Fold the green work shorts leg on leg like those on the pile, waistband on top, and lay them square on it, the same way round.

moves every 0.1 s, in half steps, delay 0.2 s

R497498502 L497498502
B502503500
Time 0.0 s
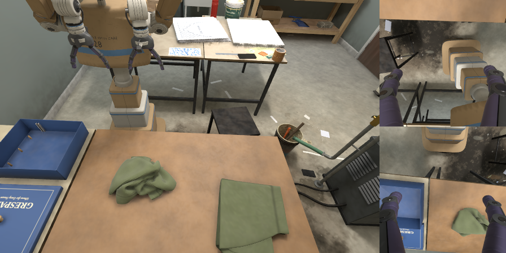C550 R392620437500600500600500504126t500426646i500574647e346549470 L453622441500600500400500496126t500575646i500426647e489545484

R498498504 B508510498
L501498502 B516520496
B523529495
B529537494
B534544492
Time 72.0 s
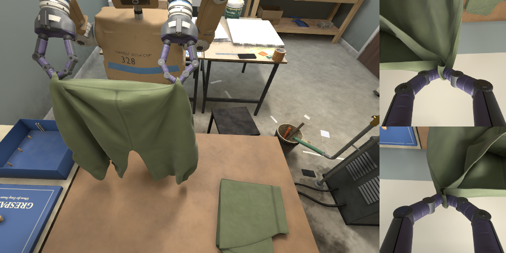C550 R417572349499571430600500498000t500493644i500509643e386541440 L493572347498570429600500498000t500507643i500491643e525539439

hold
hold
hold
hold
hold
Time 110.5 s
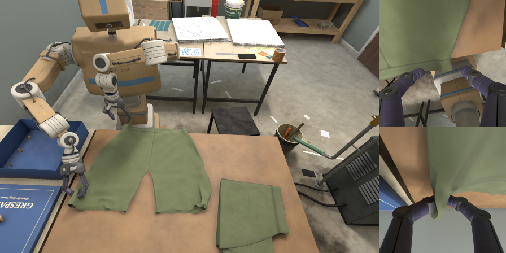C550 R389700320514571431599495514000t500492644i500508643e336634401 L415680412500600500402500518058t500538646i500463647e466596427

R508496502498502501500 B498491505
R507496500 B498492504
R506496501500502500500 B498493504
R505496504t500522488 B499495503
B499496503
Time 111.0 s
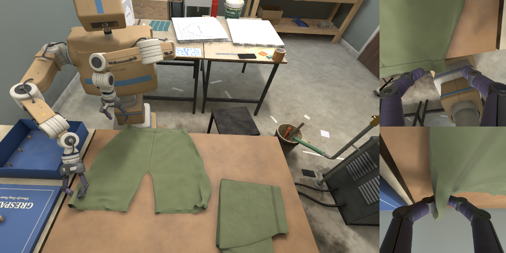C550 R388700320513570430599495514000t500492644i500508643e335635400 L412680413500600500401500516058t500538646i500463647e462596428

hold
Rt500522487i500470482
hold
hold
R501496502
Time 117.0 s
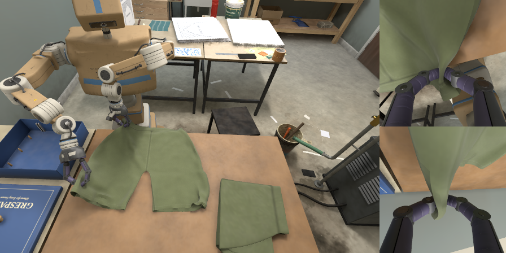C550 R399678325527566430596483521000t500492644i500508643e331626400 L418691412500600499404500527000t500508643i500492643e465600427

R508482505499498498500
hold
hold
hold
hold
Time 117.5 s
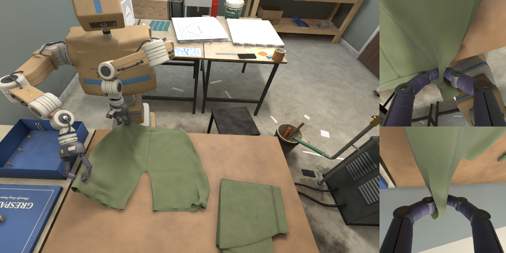C550 R402673326531564430595481524000t500492644i500508643e331624400 L420688412500600500405500530000t500508643i500492643e467597428

hold
L503498505
hold
hold
L501498502
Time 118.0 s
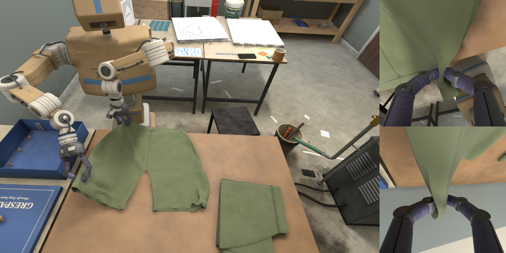C550 R402673326531564430595481524000t500492644i500508643e331624400 L420688412500600500405500530000t500508643i500492643e467597428

hold
hold
B501504502
B503516507
B505531513
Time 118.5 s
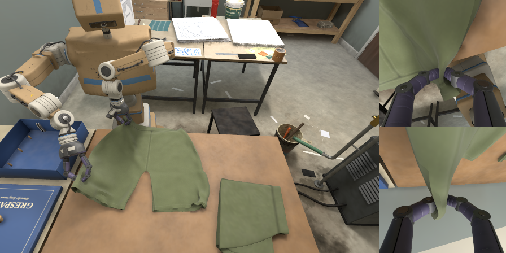C550 R402673326531564430595481524000t500492644i500508643e331624400 L420688412500600500404500530000t500508643i500492643e467597428

L511498502499500503500 B506543518
B507550521
B507548520
B507540516
B505526511
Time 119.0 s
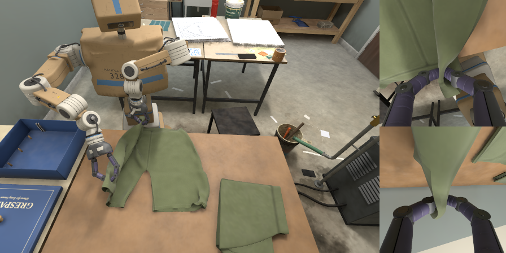C550 R435673327535564432593481530000t500492644i500508643e359624396 L448688414499600500403499523000t500508643i500492643e494597433

R492498503 B503512508
B507508516
B516513533
B524519549
L513500499 B528523557
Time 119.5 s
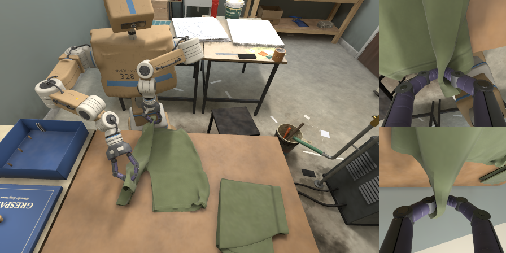C550 R450672326539564433592480534000t500492644i500508643e370624393 L458688414500600500402500519000t500508643i500492643e504597435

B528523556
B524520549
B516512533
hold
hold
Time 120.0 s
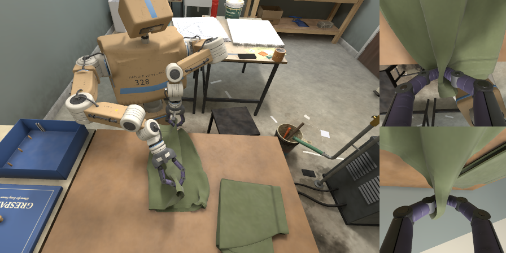C550 R496673323550565442584481551000t500492644i500508643e404624374 L488688411499600500400499500000t500508643i500492643e527597440

hold
hold
hold
hold
hold
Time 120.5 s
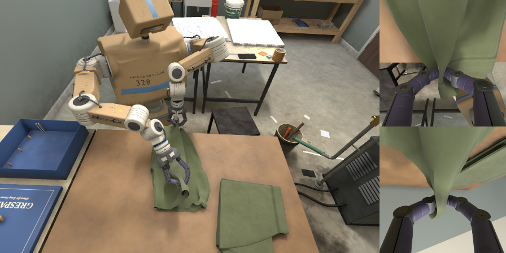C550 R498673324551564443583481552000t500492644i500508643e408624372 L489688411500600500400500499000t500508643i500492643e530597441

hold
hold
hold
R504504502499500498500 L504500502500500507500
R507510500 L508504502500500514500
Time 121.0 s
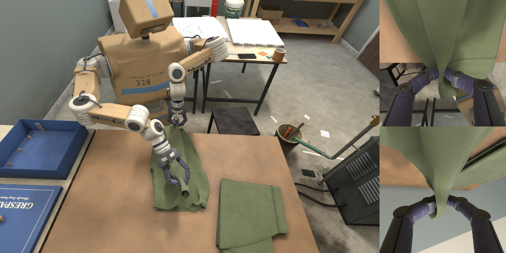C550 R498673324551564443583481552000t500492644i500508643e408624372 L489688411500600500400500499000t500508643i500492643e530597441

R513516499498498497500 L513508501500500522500
R515518498497498495500 L513510501500502526500
R515524498498500494500 L514512500500502531500
R517526497498500494500 L515512502501502532500
R519528497498498494500 L517514501501502535500
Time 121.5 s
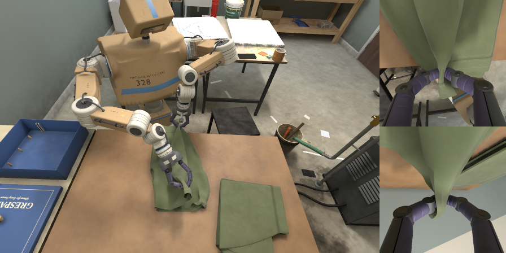C550 R501678322553562442582478552000t500492644i500508643e409628373 L491691411480598500402480500000t500508643i500492643e544603444

R519530497497498492500 L517516501500502538500
R519528497497498492500 L517516501500500538500
R518528495496498493500 L514516500499500536500
R517528497496498493500 L514516500501502535500
R517528497497498492500 L514516500500502533500
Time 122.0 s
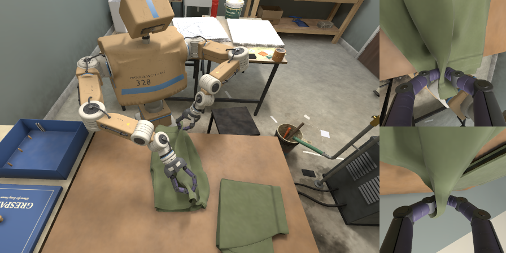C550 R507685321557558442581475554000t500492644i500508643e411633374 L495694411453588501412453501000t500509644i500493643e559613451

R514526496498500494500 L514514500500502531500i500529482
R512522497498500494500 L512512500499500529500
R511518498497498495500 L509510499501500523500t500478487
R508512497498498497500 L506506501500500519500
L501502502
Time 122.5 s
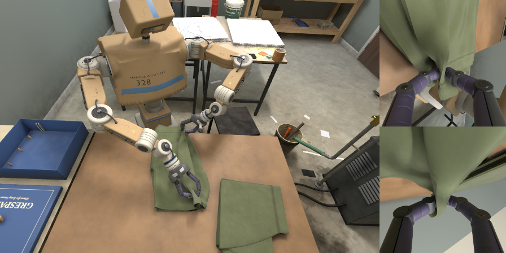C550 R511693319560554441579472555000t500492644i500508643e415640376 L498698410430571502429430502000t500509644i500493643e568626458

R499498503499500498500
L498498501
hold
hold
hold
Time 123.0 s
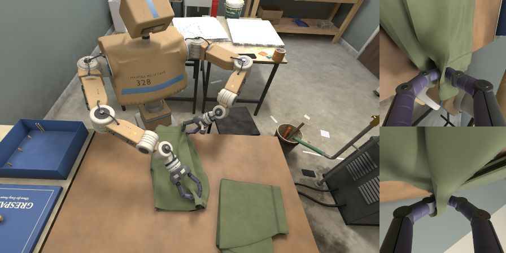C550 R512694319561553441578471556000t500492644i500508643e416642377 L498699410426567502433426502000t500509644i500493643e570629460

hold
L498496501
hold
hold
hold
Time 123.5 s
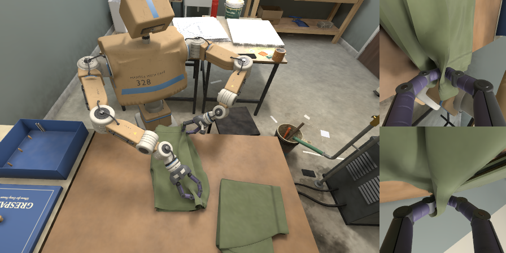C550 R512695319561553441578471556000t500492644i500508643e416642377 L498699410426567502433426502000t500509644i500493643e570629460

Rt500519489i500473484 Lt500480489i500526485
Rt500505496i500489494 Lt500493496i500511495
Rt500488501i500509502 Lt500508501i500492502
Rt500483502i500517503 Lt500514502i500485504
Rt500482503i500520504 Lt500515502i500482504
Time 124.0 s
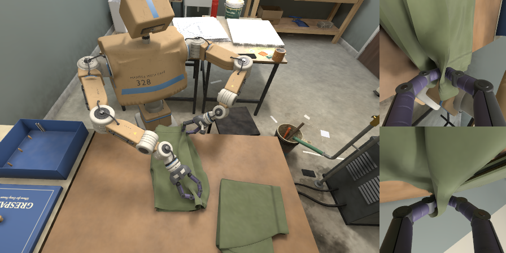C550 R512694319561553441578471556002t500489644i500508643e416642377 L498699410426567502433426502001t500511644i500493643e570629460

Rt500491501i500512502 Lt500508501i500489502
Rt500498500i500504500 Li500496500
Lt500499500
R494488506501500502500t500510500i500493500 L506492501t500496500i500505500
R489472512500500504500t500503499i500495499 L519480500t500496500
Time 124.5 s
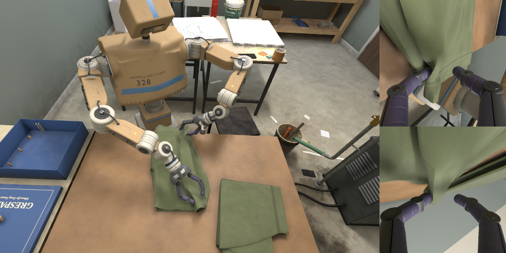C550 R512694319561553441578471556035t500474646i500526646e416642377 L498699410426567502433426502030t500524646i500477647e570629460

R486456519500500507500t500507498i500489497 L532470501t500496499i500507498
R482448523501500509500t500496500i500502500e489462490 L540462500t500500501i500499500
R482444523501500509500t500488501i500512501e493460493 L543462501t500507500i500492500
R482450521501500509500i500514502e494462494 L538466500i500491501
R480462520503500508500i500510501 L523472499501500497500t500506500i500493501
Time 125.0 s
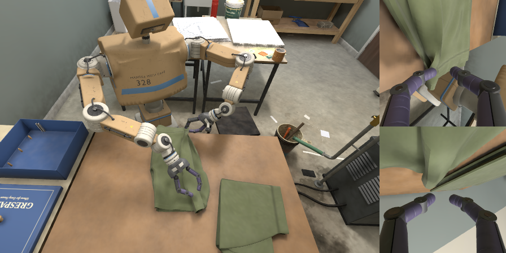C550 R509684323558556441579476556031t500475646i500523646e412634374 L507692410426567502433426502025t500522646i500480646e572624463

R474474523505500508500t500497500 L508480497500498493500t500503500i500496500
R467476530509502511500t500498500i500503500 L497484495497496488500t500503500i500497500
R458476538512502511500t500498500 L491484494497496483500
R451474545513502513500t500498500i500502500 L491480494496494479500t500502500i500498500
R446472549514502515500 L490478492497492476500i500498500
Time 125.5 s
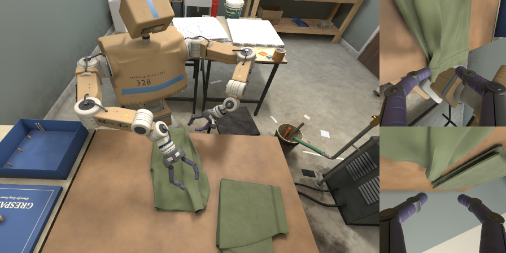C550 R502677330553564444582479554050t500467646i500533647e409627372 L510687408431572499428431501040t500529646i500472647e572618464

R441468552515502516500t500498500i500502500 L489478490497492476500t500502500i500497500
R438468556516502518500e494448502 L490478488496492474500i500498500
R434466561517502520500t500498500i500502500e485426507 L490474488495490473500t500502500i500498500
R431464563518502522500i500502500e484414512 L488474489495490473500
R431464563518504522500t500498500i500502500e483414518 L488476489495490473500t500502500i500498500
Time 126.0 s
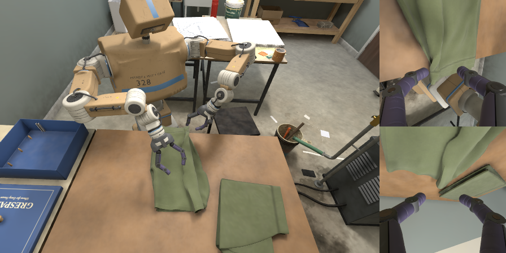C550 R488671342544576451584484551054t500464646i500535647e405620372 L509683405447585493415447498045t500531646i500469647e569612462

R429466564520504520500i500502500e480412525 L488476489495490470500t500502500i500498500
R431466563520504520500t500498500i500502500e479414530 L488474489493490471500t500503500i500497500
R433466562520502520500i500502500e478418536 L487474487495490473500i500498500
R436466560517502520500t500498500i500502500e477424538 L488476489496490474500t500502500i500497500
R438468556517502520500e477434538 L491478489496490474500i500498500
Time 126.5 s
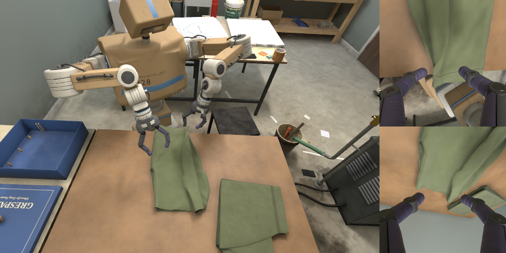C550 R468662360528589464588492547059t500462646i500537647e397593379 L507677401473595484405472491052t500535646i500466647e558599456

R443472553518502517500t500498500i500502500e479444537 L492480491497492476500t500502500i500498500
R450476548517502515500e481450538 L493484493496494479500
R457476544513502513500t500498500i500502500e483454537 L493484493497494481500t500503500i500498500
R464478537510500512500i500502500e488462534 L494486494498494485500t500502500i500498500
R477486527508500509500e493476523 L496490498498496489500
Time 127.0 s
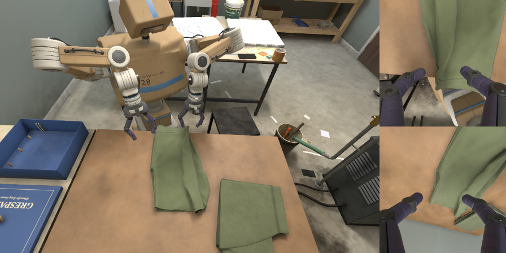C550 R454656371515595474590498545063t500460646i500539647e391580387 L505673398493598480402490485056t500537646i500464647e547592452

R490492514
hold
hold
hold
hold
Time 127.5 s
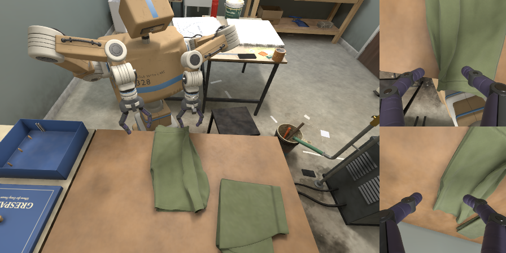C550 R450654375511597478590500544065t500459646i500541647e389575392 L505672397499598479402496482059t500538646i500463647e541589450

hold
hold
R502498503
hold
hold
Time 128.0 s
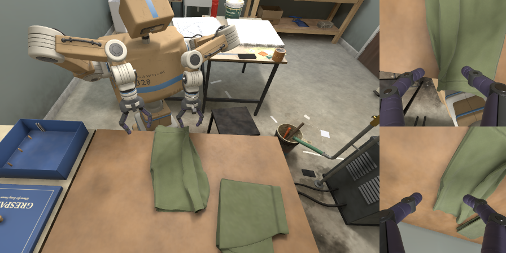C550 R450654375511597478590500544065t500459646i500541647e389575392 L505672397499598479402496483059t500538646i500463647e541589450

R499498503
R501500502499498498500t500496500i500504500 L502498503i500499500
R514512496496486498500 L507498503497496499500
R528524492492472495500t500495500i500505500 L511498502493490500500t500501500
R536532489491464494500t500495500i500506500 L516498499491484501500i500499500
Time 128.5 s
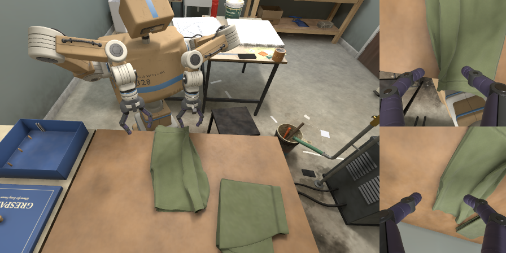C550 R451655375512597478588500548071t500456646i500543647e390575391 L505672397500598479402496482059t500538646i500462647e542589450

R535534487491466494500t500495500 L519498500491482501500
R535536487490468492500t500494500i500507500 L522498500490480499500i500499500
R533536489490468492500 L522498500488480500500t500501500i500499500
R531536490492468491500t500494500i500507500 L524498501486478500500
R531538490495470492500t500496500i500504500 L528496499486474500500i500499500
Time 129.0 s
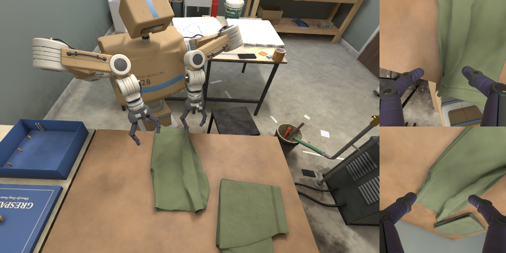C550 R460664371523594476572500570085t500448646i500551647e392580387 L510672397503596471405494468061t500539646i500462646e545590452

R530540488495472492500t500493500i500507500 L529498498486474500500
R530542488495472492500t500496500i500504500e505534478 L529498498486472500500t500501500i500499500
R529540489495472492500t500493500i500507500 L531498500486470500500i500499500
R527540490495472492500t500496500i500504500 L532498499483468499500t500501500i500498500
R525542491495476492500t500494500i500506500 L532498499483470499500i500499500e502496503
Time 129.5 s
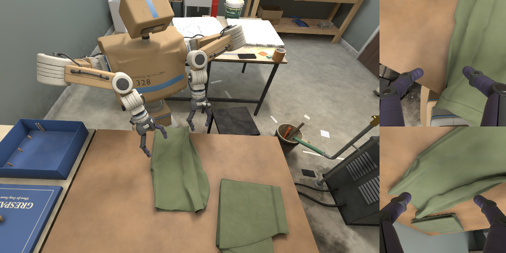C550 R470676368537591480548500588103t500440646i500560647e394591380 L519671395512591460417487445063t500540646i500461646e549590454

R527544490496476490500 L534498497483468499500t500501500i500499500e495490503
R525546491496476490500t500494500i500507500 L536498496481468500500e494492502
R522550491496478490500i500504500 L534500497481468500500t500501500i500499500e489492498
R522552491497478492500t500494500i500506500 L534498497483468499500e485494495
R522554491497480492500 L534498497483466499500t500501500i500499500e481494493
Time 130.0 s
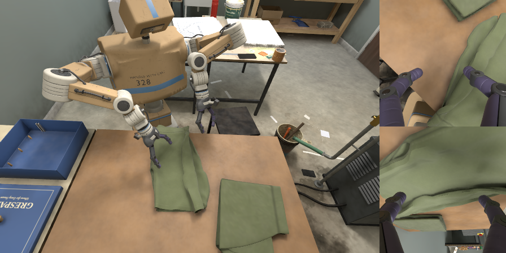C550 R476687365546588486529500596120t500431646i500568647e394600375 L527672394524584452433478429065t500541646i500460646e549589455

R522550493498482494500t500496500i500504500 L534498497483468499500i500499500e482498490
R523540495500486496500 L533496496483468499500t500501500e478496488
R528532499500490496500 L534498497483468499500i500499500e477498486
R529520501499494498500 L534498497483470499500t500501500i500498500e475498487
R532510501 L531498497483470499500e477502486
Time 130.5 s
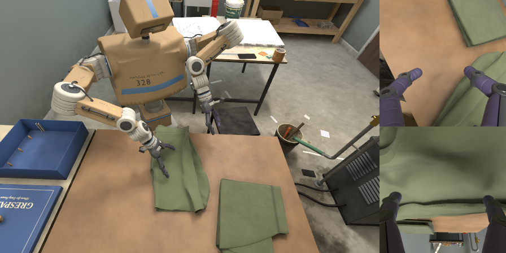C550 R484701363552585493513500599126t500425646i500574647e399613372 L538672392540576448459464416067t500542646i500459646e543586453

R533500500 L529498498484470501500e474502486
R536496501 L529500498486472500500e476506484
R537496503 L527498497486474500500t500501500e480508484
R537498503 L525500498487476499500e479508485
R538496500 L522498498487478499500t500501500i500499500e474502488
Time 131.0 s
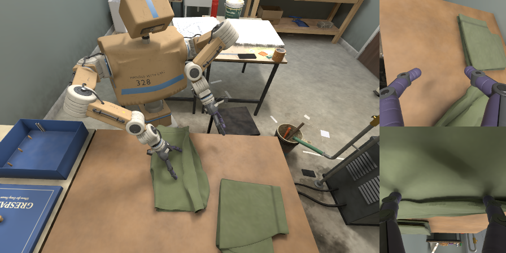C550 R493703363552585494511500599126t500425646i500574647e408615373 L546672391554568450481452414069t500543646i500457646e537587450

R535492499 L521498499488480500500e479504490
R536486501 L518496498490482499500t500501500
R536480501 L516498499493484500500i500499500
R537476503 L512498500493486500500
R538478500 L508498502
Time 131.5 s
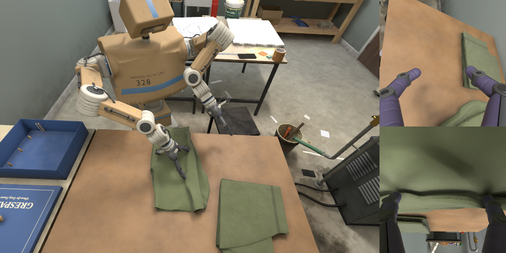C550 R502701362552585494511500599126t500425646i500574647e415616376 L552672390562564454495445417071t500544646i500457646e533587448

R538484500
R542492502
R543498501
R548502501
R547502499
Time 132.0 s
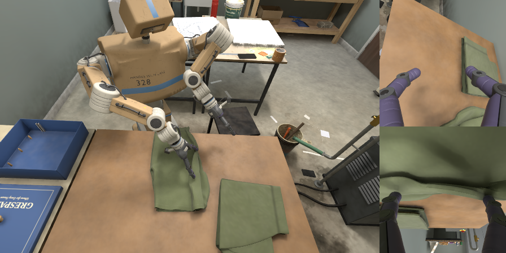C550 R513698362552585494511500599126t500425646i500574647e424616380 L553672390564563455499443418072t500544646i500456646e532588447

R540502500
R532498501
R524484504499502498500
R517468504499504498500
R510448508499508498500
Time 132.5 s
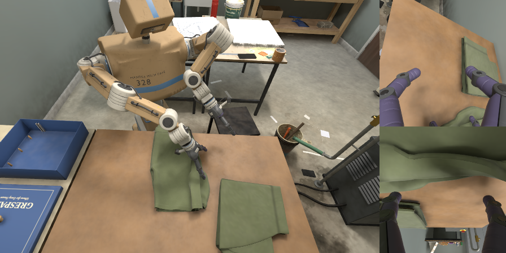C550 R524699362552585494512500599126t500425646i500574647e436622388 L553672390564563455499443418072t500544646i500456646e532588447

R506438510500510500500
R502454506
R498482504
hold
hold
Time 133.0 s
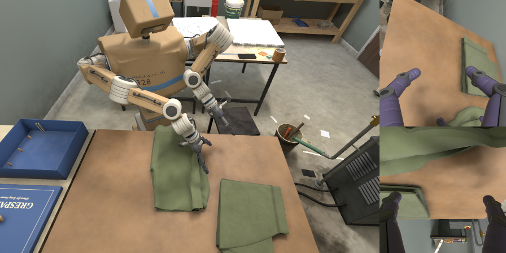C550 R526688363552585491517500599126t500425646i500574647e438616391 L553672390564563455499443418072t500544646i500456646e532588447

hold
hold
hold
R494496502
hold
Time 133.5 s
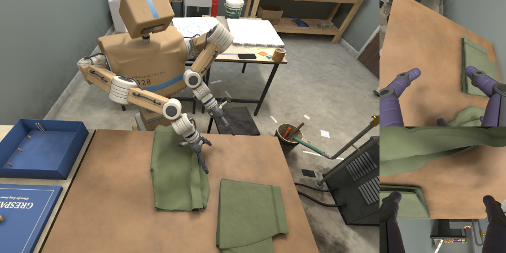C550 R526688363552585491517500599126t500425646i500574647e438616391 L553672390564563455499443418072t500544646i500456646e532588447

hold
hold
R475474509499502503500t500503501i500495501
R455450514500504504500t500511503i500484504
R444436516502504506500t500505500i500496500e456438483
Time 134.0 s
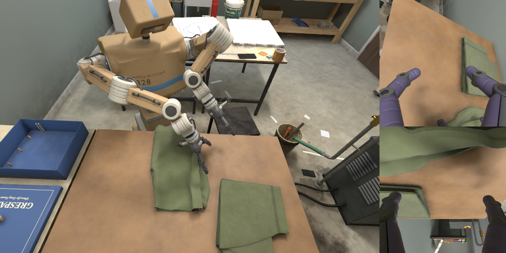C550 R526687363552585491517500599126t500425646i500574647e438616391 L553672390564563455499443418072t500544646i500456646e532588447

R441438516503504508500t500502499i500499499e459440491
R441454516503506508500t500500498i500502497
R440470514504506510500t500502499i500499498
R439478512504506510500t500504500i500497499
R441478511504506510500t500504501i500495501
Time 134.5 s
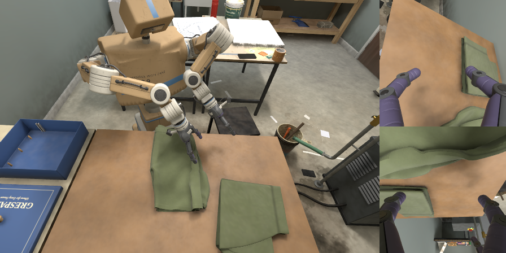C550 R512674366547588489522500598117t500432646i500566647e426601386 L553672390564563455499443418072t500544646i500456646e532588447

R441478511503506508500t500514502i500480503
R441478511503506508500t500503500i500495500
R439478512504506510500t500500499i500499499
R441478511504504510500t500498498i500502498
R441478511504504510500t500502499i500500499
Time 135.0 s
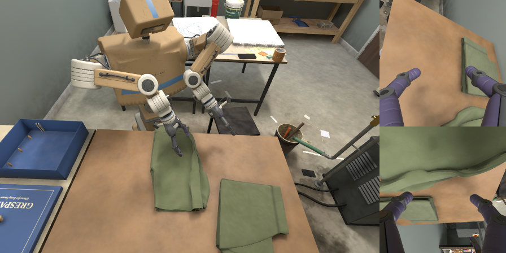C550 R496669369540591489527500596096t500441647i500554648e415594384 L553672390564563455499443418072t500544646i500456646e532588447

R441478511503506508500t500505500i500497500
R442478513503506508500i500496500
R444478512503506508500t500511501i500485501e467478504
R443480510504506510500t500503500i500497500e468478506
R444480512504506510500t500501500i500498500
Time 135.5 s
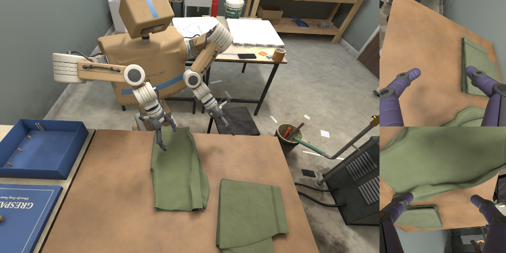C550 R481664371533594489532500595091t500445646i500552647e404589383 L553672390564563455499443418072t500544646i500456646e532588447

R444478512504506510500t500500499
R446478513503504508500t500502499
R465486508t500502500i500497500
Rt500507500i500488499
R499498503501502502500t500501500i500501499
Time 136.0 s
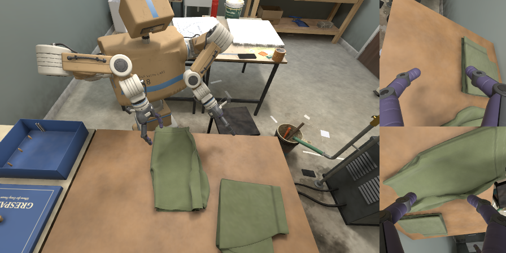C550 R466659373527596489536500593081t500450646i500548647e394584384 L553672390564563455499443418072t500544646i500456646e532588447

Rt500501500i500504500
Rt500498500i500506500
R499498503
hold
R501498502
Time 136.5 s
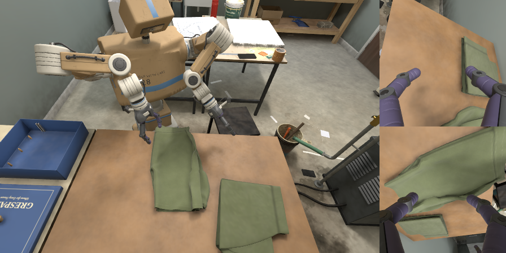C550 R466659373526596490537500593078t500452646i500547647e393583384 L553672390564563455499443418072t500544646i500456646e532588447

hold
R501498502
hold
hold
L499496503
